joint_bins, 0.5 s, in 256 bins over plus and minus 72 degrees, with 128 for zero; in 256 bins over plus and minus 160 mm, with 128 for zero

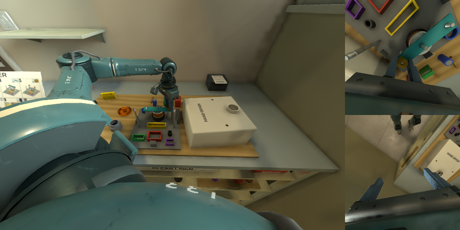R joints 153 27 -120 86 -37 100 -132, 392 -142 434, 0 0 -100, 0 100 0, 110. L joints 100 72 -105 102 -88 83 -165, 435 389 99, 1 0 -100, 25 97 0, 27. Torso joints 498. Base. Head 42 43. Camera 91 55 484, 54 49 -68, 67 -74 0

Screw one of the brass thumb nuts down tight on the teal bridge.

128 128 128 128 128 128 128 255 128 128 128 128 128 128 129 98 128 128 128 128 128 128
